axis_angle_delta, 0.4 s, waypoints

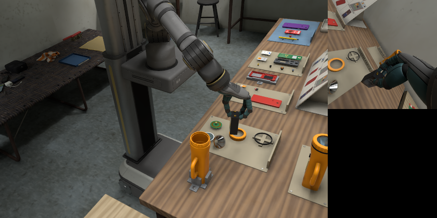R 538 -280 972, 0 1 -100, 92 40 0, 17, tips 12 22 105, 19 51 106, 3 52 105. Camera 766 -883 1460, -51 63 -59, 81 58 -8

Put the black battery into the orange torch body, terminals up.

position: -3.2 -8.0 6.7; rotation: -0.01 -0.01 -1.00 15.2; gripper: 0.2; thumb: 0.3 2.1 -0.7; index: -0.2 -1.4 -0.5; middle: 0.0 -0.6 -0.3
